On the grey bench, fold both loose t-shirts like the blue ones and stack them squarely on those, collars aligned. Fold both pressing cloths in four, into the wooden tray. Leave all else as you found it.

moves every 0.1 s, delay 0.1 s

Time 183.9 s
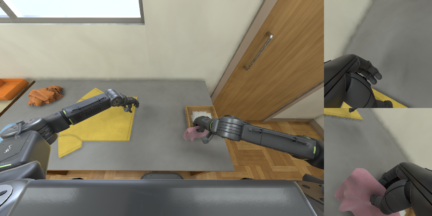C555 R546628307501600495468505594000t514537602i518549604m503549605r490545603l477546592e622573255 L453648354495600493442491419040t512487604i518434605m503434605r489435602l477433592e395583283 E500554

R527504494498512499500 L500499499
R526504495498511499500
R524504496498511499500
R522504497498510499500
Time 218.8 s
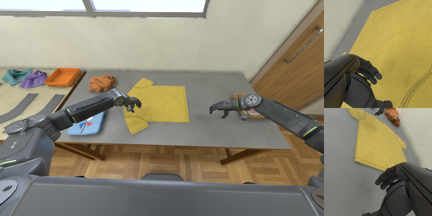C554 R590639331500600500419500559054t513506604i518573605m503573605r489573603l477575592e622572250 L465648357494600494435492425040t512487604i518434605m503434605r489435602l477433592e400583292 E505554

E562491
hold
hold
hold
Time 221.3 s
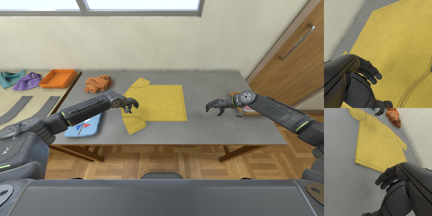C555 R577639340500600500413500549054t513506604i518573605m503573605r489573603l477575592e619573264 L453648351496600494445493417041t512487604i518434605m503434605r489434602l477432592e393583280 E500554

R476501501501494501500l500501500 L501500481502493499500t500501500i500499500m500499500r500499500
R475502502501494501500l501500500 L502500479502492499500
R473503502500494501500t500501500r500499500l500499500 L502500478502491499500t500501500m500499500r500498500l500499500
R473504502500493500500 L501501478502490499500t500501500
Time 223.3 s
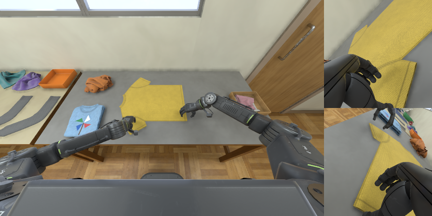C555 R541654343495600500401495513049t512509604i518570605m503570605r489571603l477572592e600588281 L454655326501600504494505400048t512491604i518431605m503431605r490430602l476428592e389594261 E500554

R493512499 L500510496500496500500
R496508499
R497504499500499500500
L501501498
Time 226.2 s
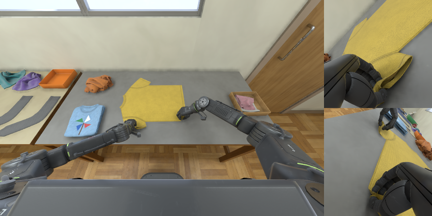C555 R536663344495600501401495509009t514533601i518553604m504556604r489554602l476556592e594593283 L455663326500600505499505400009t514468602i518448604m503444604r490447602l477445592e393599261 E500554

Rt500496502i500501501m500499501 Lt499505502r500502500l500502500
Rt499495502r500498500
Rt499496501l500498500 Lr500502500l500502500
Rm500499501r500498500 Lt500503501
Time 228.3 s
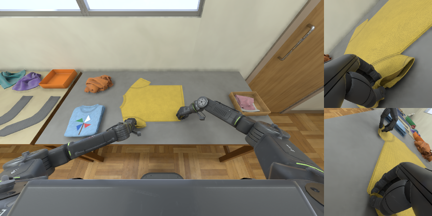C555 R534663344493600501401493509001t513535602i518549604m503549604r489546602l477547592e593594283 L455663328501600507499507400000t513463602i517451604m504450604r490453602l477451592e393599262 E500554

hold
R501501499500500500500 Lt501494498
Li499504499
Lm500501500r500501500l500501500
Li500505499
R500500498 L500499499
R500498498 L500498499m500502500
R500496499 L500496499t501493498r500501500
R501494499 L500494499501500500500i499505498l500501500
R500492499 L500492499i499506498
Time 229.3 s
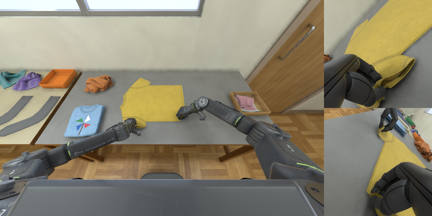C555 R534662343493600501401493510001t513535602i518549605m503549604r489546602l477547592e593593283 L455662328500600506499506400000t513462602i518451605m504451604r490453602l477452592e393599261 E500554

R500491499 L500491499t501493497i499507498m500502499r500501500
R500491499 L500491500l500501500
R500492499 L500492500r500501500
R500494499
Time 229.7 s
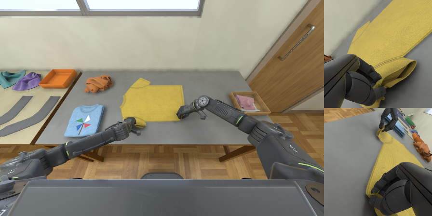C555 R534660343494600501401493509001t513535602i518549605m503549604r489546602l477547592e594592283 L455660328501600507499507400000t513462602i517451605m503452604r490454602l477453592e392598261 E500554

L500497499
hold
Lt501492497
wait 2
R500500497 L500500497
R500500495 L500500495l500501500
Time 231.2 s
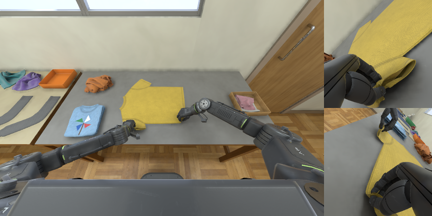C555 R534659337494600501401493509001t513535602i518549605m503549604r489546602l477547592e599592279 L454659322500600507499507400000t513462602i517451605m503452604r490455602l477454592e390597258 E500554

R500501484e508497494 L501501485
R501501484 L500501485
R501501485 L500501485
R501501486 L500500485
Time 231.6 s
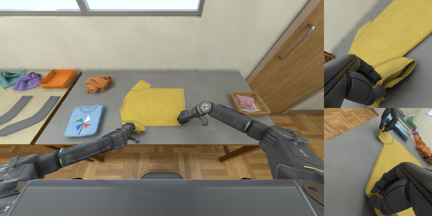C555 R534659333494600501401494509001t513535602i518549605m503549604r489546602l477547592e601591277 L454659318500600507499507400000t513462602i517451605m503452604r490455602l477454592e389597257 E500554

R500501486 L500500486
R500500486 L500501486
R500500487 L500500487
R500500489 L500500489
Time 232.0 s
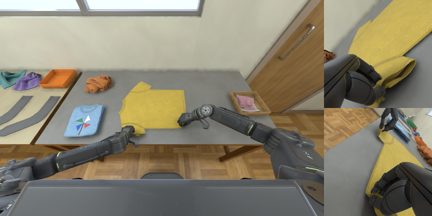C555 R534660329494600501401493510001t513535602i518549605m503549604r489546602l477547592e603591275 L454660313501600507499507400000t513462602i517451605m503452604r490455602l477454592e388596254 E500554

R501500490 L500501490
R501500492 L500501492
L500500494
R500500497
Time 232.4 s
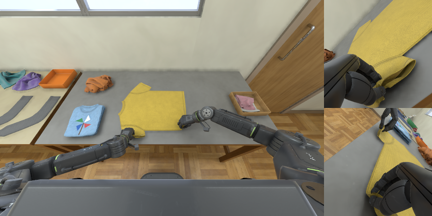C555 R534660325494600501401493509001t513535602i518549605m503549604r489546602l477547592e605590273 L454660310501600507499507400000t513462602i517451605m503452604r490455602l477454592e387596253 E500554

hold
hold
hold
R500497499 L500496499
R500496499 L500493500
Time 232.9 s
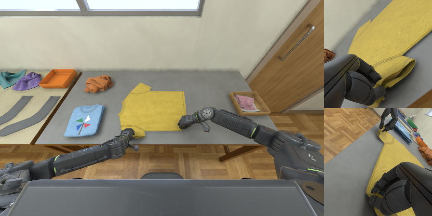C555 R534660325493600501401493509001t513535602i518549605m503549604r489546602l477547592e605590273 L454660310500600507499507400000t513462602i517451605m503452604r490455602l477454592e387596252 E500554

R500494500 L500489501
R500494500 L500488501
R500493501 L500486502499500500500
R500493502 L500485504
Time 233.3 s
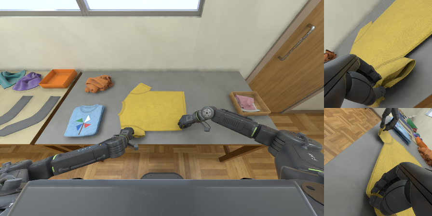C555 R534658325493600501401493509001t513535602i518549605m503549604r489546602l477547592e606590273 L454656310501600507499507400000t513462602i517451605m503452604r490455602l477454592e387595253 E500554

R500492503 L500484506
R500492503499500500500 L500484507499500500500
R500492504 L500483509
R500492505 L500483511498500500500e499493513
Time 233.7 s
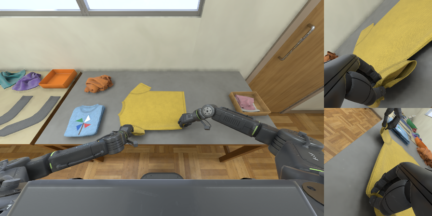C555 R534656326493600500401493509001t513535602i518549605m503549604r489546602l477547592e606589274 L454651313500600506499506400000t513462602i517451605m503452604r490455602l477454592e386594255 E500554

R500492506499500500500 L500483514498500500500
R501491508 L500483516498500500500
R501491509499500500500 L500483519497500500500
R500492510 L500484521497500500500
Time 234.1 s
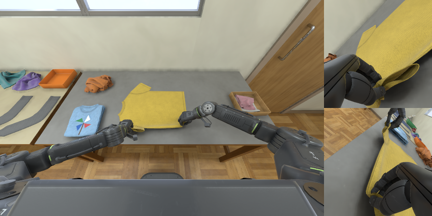C555 R534653329493600499401494510001t513535602i518549605m503549604r489546602l477547592e605588275 L454646317500600504499504400000t513462602i517451605m503452604r490455602l477454592e386592258 E500554

R500492511499500500500 L500485523497500500500
R500493513499500501500 L500486525497500500500
R500493513498500500500 L500486528496500500500
R501494514498500500500 L500488530496500500500
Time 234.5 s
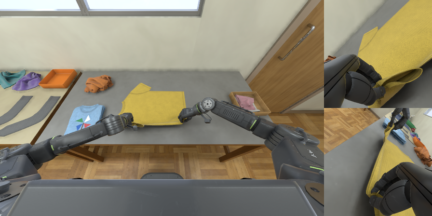C555 R534651333493600498401493510001t513535602i518549605m503549604r489546602l477547592e604588277 L455641325500600500499500400000t513462602i517451605m503452604r490455602l477454592e387591263 E500554

R500495515498500500500 L500489532496500500500
R501496517 L500491533496500500500
R501497517498500500500 L500493533495500500500
R500497517 L500495534495500500500
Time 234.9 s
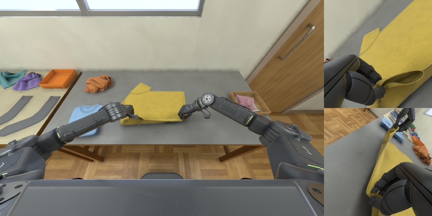C555 R535650338493600495401493510001t513535602i518549605m503549604r489546602l477547592e601588280 L455638335500600494499494400000t513462602i517451605m503452604r490455602l477454592e391591270 E500554

R501498517498500500500 L500498535495500500500
R500499517 L500499535496500500500
R501501517498500499500 L499501535496500500500e518497524
R501501517 L499503534496500500500e519497524
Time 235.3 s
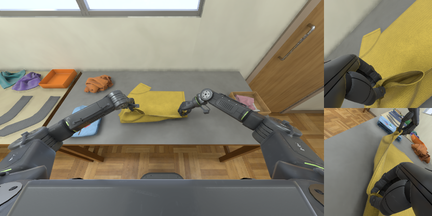C555 R535650344493599493401493510001t513535602i518549605m503549604r489546602l477547592e595588285 L455638348500599487499487401000t513462602i517451605m503452604r490455602l477454592e398590279 E500554

R500502516498500500500 L499506533496500500500e520497523
R500503515 L500508531496500500500r500501500
R500504514498501500500 L500509530497500500500
R500504514 L500510528497500500500
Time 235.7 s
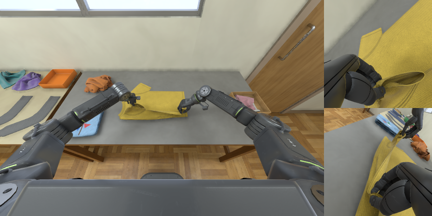C555 R535651350493599490401494510001t513535602i518549605m503549604r489546602l477547592e590589289 L455641359500598482499482402000t513462602i517451605m503452604r490455602l477454592e404590286 E500554

R501505512499500499500 L500512526497500500500
R501506511 L500513523497500500500
R500506510499500500500 L500514521498500501500
R500506509 L500514519498500501500
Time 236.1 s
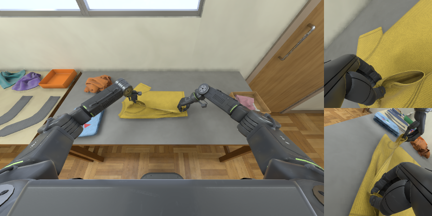C555 R535653353493599489401494510001t513535602i518549605m503549604r489546602l477547592e586589291 L455644367500598478499478402000t513462602i517451605m503452604r490456602l477454592e410590290 E500554

R500506507499500500500 L500515516
R500507506 L500515514499500500500
R500507505 L499515512499500500500
R500507504 L499515510
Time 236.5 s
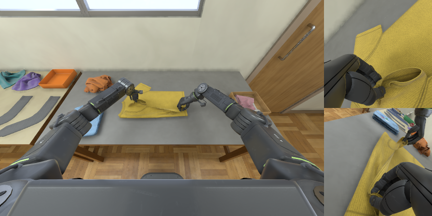C555 R535655356493599487401494510001t513535602i518549605m503549604r489546602l477547592e581589294 L455650372500597476499476403000t513462602i517451605m503452604r490456602l477454592e417590294 E500554

R500506503 L500515507
R500506502 L500514505
R500506501 L500514503500500500500
R500505500 L500513502
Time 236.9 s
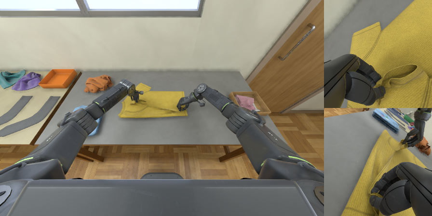C555 R535658358493599488401494510001t513535602i518549605m503549604r489546602l477547592e577589296 L454655375500597475499475403000t513462602i517451605m503452604r490456602l477454592e422591296 E500554

R500505499 L500512501
R500504499 L500510500
hold
R500501499499500500500
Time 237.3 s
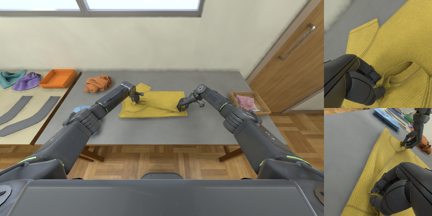C555 R535659358493599488401494510001t513535602i518549605m503549604r489546602l477547592e574590296 L455659376500597474499474403000t513462602i517451605m503452604r490456602l477454592e425591297 E500554

hold
R500499498
hold
hold
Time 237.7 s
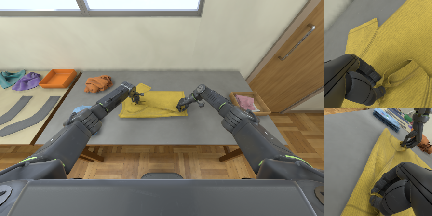C555 R535660358493599487401494510001t513535602i518549605m503549604r489546602l477547592e573590297 L455659376500597475499475403000t513462602i517451605m503452604r490456602l477454592e425592297 E500554

hold
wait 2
L500500498 B501500500
R500499496 L500500496 B502500500
R500499494 L500500494 B504500500
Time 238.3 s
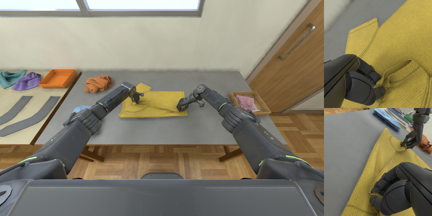C555 R535660358493599487401494510001t513535602i518549605m503549604r489546602l477547592e573590297 L455659376500597475499475403000t513462602i517451605m503452604r490456602l477454592e425592297 E500554

R500499492 L500499492 B505500500
R500499490 L500499491 B507500500
R500499488e514501494 L500499489499500500500 B509500500
R500499487e515500493 L499499487 B510500500
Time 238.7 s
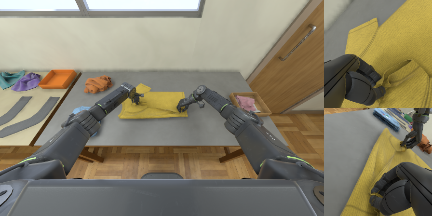C555 R535660356493599487401494510001t513535602i518549605m503549604r489546602l477547592e577591295 L455659374500597475499475403000t513462602i517451605m503452604r490456602l477454592e423593296 E500554

R500499485 L500500486 B511500500
R500499483 L500499484500500500500 B512500500
R500499481 L500499482 B513500500
R500500481 L500499481 B514500500
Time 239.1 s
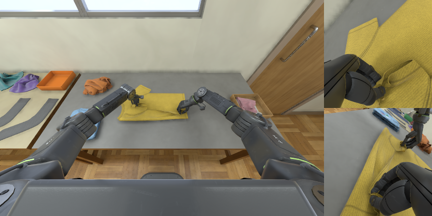C555 R535660352493599487401494510001t513535602i518549605m503549604r489546602l477547592e582591292 L454659370500597474499474403000t513462602i517451605m503452604r490456602l477454592e420594293 E500554

R500499480 L500499480 B515499500
R500500479 L500499479e486501491 B516499500
R501499478 L500500478 B516500500
R500499478 L500500478 B517500500
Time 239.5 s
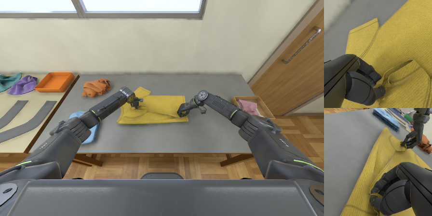C555 R535660346493599487401495510001t513535602i518549605m503549604r489546602l477547592e588592288 L454659364500597474499474403000t513462602i517451605m503452604r490456602l477454592e415595289 E500554

R499499477 L499500477 B517500500
R500499477 L499499477 B517500500
R500500477 L500499478 B517500500
R500499477 L500499478 B517500500
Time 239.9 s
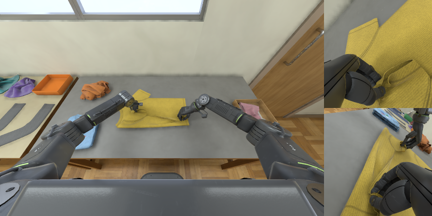C555 R535660338493599487401494510001t513535602i518549605m503549604r489546602l477547592e595592283 L454659356500597475499475403000t513462602i517451605m503452604r490456602l477454592e408596285 E500554

R500499478 L500499478 B516500500
R500500478 L500500479 B515500500
R500499479 L500499479 B515499500
R500500480e510496492 L500499480 B515499500
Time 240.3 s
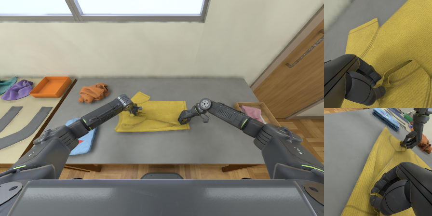C555 R535660331493599487401494510001t513535602i518549605m503549604r489546602l477547592e600592279 L454659349500597474499474403000t513462602i517451605m503452604r490456602l477454592e405597281 E500554

R500500482 L500500482 B514500500
R500500484 L500500484 B512500499
R499499484 L499500484 B511500499
R500499485 L500499485 B509500500
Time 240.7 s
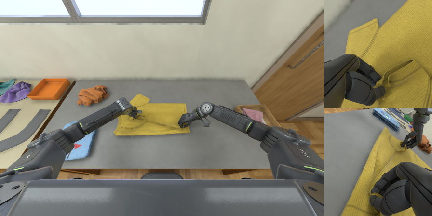C555 R535660326493599487401494510001t513535602i518549605m503549604r489546602l477547592e602591276 L454660344500597474499474403000t513462602i517451605m503452604r490456602l477454592e402597278 E500554

R501499487 L500499488m500502500 B508500500
R500499490 L500499490 B507500500
R500500492 L500499492i500508498 B506500500
R500500494 L500500494 B504500500
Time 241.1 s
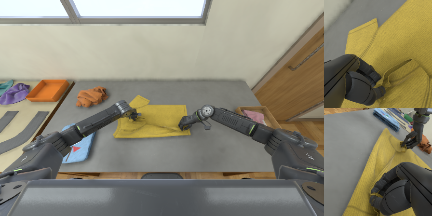C555 R535660322493599487401494510001t513535602i518549605m503549604r489546602l477547592e604590274 L454660340500597474499474403000t513462602i517451605m503452604r490456602l477454592e400597276 E500554

L500499495m500502499
R500499497 Lt501491497l500501500
Lr500501500
Li499508497m500502499
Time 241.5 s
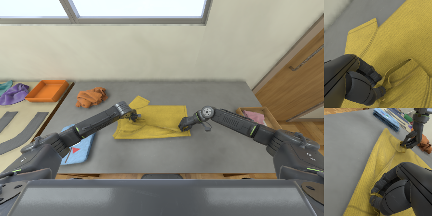C555 R535660320493599487401494510001t513535602i518549605m503549604r489546602l477547592e605590273 L454659338500597474499474403000t513462603i518452605m503453604r490456602l477455592e400597275 E500554

Lt501491496m500503499
hold
hold
hold
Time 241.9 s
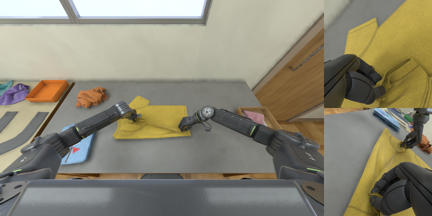C555 R535660321493599487401494510001t513535602i518549605m503549604r489546602l477547592e604590273 L454660338500597474499474403000t513462603i518451606m503453604r490457602l477455592e400597275 E500554

R500499499
Re501502501 L500499499e500502501
R500499499e502505501 Le498505502
Re504508501 L500498499e497509502
R500498499e505510501 Le496512502
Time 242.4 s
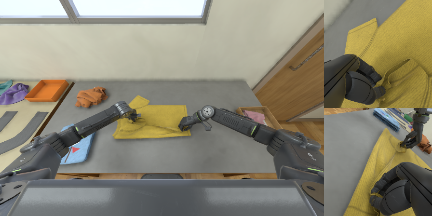C555 R535658321493599487401494510001t513535602i518549605m503549604r489546602l477547592e605589273 L454658338500597474499474403000t513462603i518451606m503453604r490457602l477455592e400596275 E500554

Re506512501 Le496515503
Re506514501 L500499499e496516503
Re506515501 L500500499e496516504
R500500499e505514501 Le496515504
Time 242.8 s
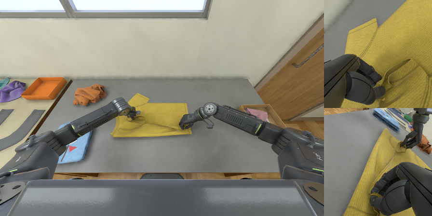C555 R535651321493599487401494510001t513535602i518549605m503549604r489546602l477547592e607586273 L454651338500597474499474403000t513462603i518451606m503453604r490457602l477455592e398594276 E500554

Re504512501 Le497513504
Re503510501 L500500499e498511503
R500500499 Le499507502
hold
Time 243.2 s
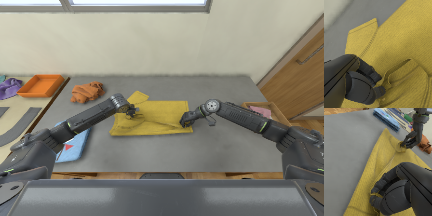C555 R535645321493599487401494510001t513535602i518549605m503549604r489546602l477547592e609584273 L454645338500597474499474403000t513462603i518451606m503453604r490457602l477455592e397592277 E500554

hold
hold
R500498497499500500500 L500498497
R500496495498500500500 L500495495e496495501
R499493493497500500500 L500493492501500500500e494491501
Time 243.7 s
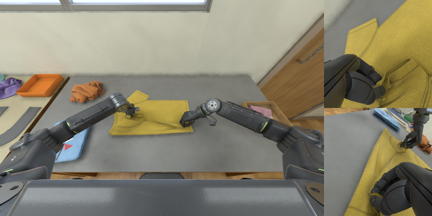C555 R535644320493599486401494510001t513535602i518549605m503549604r489546602l477547592e609584273 L454644338500597474499474403000t513462603i518451606m503453604r490457602l477455592e396592277 E500554

R499491492496500500500 L499492491e492489501
R499490491495500500500 L499491491e492489500
R499489490495500500500 L499491491501500500500e493490500
R499489489494500500500 L500492490e493490500
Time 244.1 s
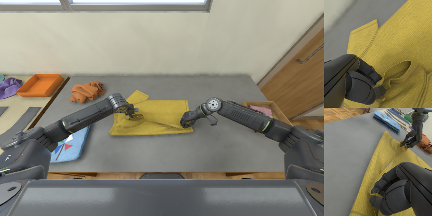C555 R535641318493598482401495511001t513535602i518549605m503549604r489546602l477547592e610583273 L454641336500597475499475403000t513462603i518451606m503453604r490457602l477455592e394589277 E500554

R499489489494500500500t501508497 L500492491501500500500e493490500
R500489488494500500500 L500493491501500500500e493490500
R500489488493500500500 L500494492501500500500e494491500
R500490487491500500500 L500495493501500500500e495491501
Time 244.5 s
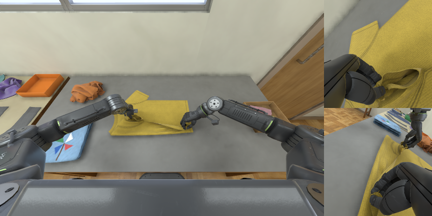C555 R534638314493597475401495511000t514536602i518549605m503549604r489546602l477547592e611581273 L454639333500597477499477403000t513462603i518451606m503453604r490457602l477455592e391585277 E500554

R500491487489500500500 L499496494501500500500e495492501
R499491486486500500500 L499497495501500500500e496492501
R500492486484500500500 L500498496501500500500e497493502
R500493487482500500500 L500499497500500500500e498493503
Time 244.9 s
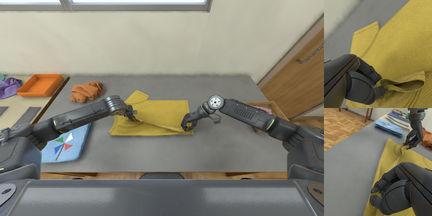C555 R534635309493593463401497512000t514536602i518549605m503549604r489546602l477547592e611581273 L454638331500597478499478403000t513462603i518451606m503453604r490457602l477455592e390582277 E500554

R500495490481500500500 L500501499498500500500e499493505
R500498495481500500500 L500504501495500500500e503495508
R500501502482500500500e485504516 L500507504493500500500e505496511
R501506509482499500500e482502521 L500509505493500500500e506496511
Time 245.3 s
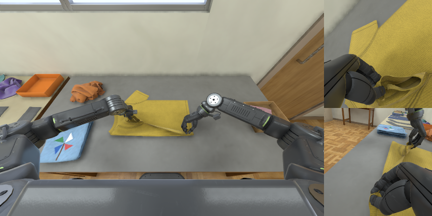C555 R534633306492583444401499512000t514536602i518549605m503549604r489546602l477547592e609582275 L454638331500597475499475403000t513462603i518451606m503453604r490457602l477455592e389580278 E500554

R501509515483499500500e478501525 L500508505493500500500e506496511
R501511517485500499500e477502525 L500507505495500500500e506498509
R501511516488500499500e477502522 L500507505496500500500e506499508
R501511513492500499500e481502517 L500506505497500500500e505499507
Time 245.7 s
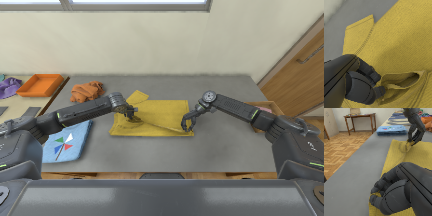C555 R535635310492570429401501512000t514536602i518549605m503549604r489546602l477547592e603582282 L454641333500595468499468405000t513462603i518451606m503453604r490457602l477455592e391579281 E500554

R501510510e484500514 L500505504497500500500e504498507
R501509509498500500500e487499512 L500505504497500500500e505496508
R501509507498500500500e489497511 L500504504e505496507
R501508506e489497510 L500503504498500500500e504497506
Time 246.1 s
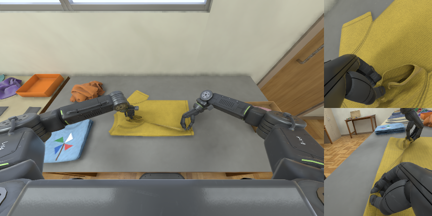C555 R535639314493566425401502511000t514536602i518549605m503549604r489546602l477547592e597583287 L454643334500593464499464407000t513462603i518451605m503453604r490457602l477455592e393578284 E500554

R501507505e491497509 L500502503e504499505
R501504503
hold
L500500499
